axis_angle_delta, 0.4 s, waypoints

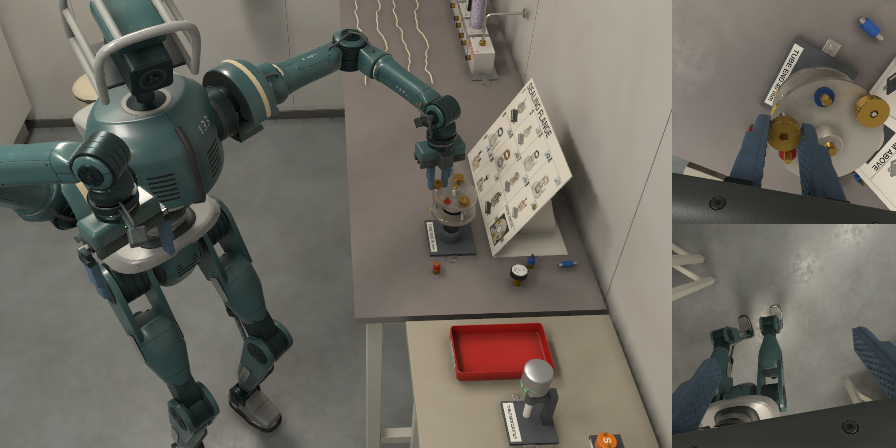R 388 -278 543, 0 0 -100, 0 -100 0, 110. L 377 525 196, 1 0 -100, 51 86 0, 24. Base. Camera 1142 -597 1337, -51 51 -69, 73 69 -3

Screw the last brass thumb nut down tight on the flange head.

right position: 0.0 0.0 0.0
left position: 0.0 0.0 -1.7; rotation: 0.32 -0.24 -0.92 0.3; gripper: 0.0
base: 0.0 0.0 0.0
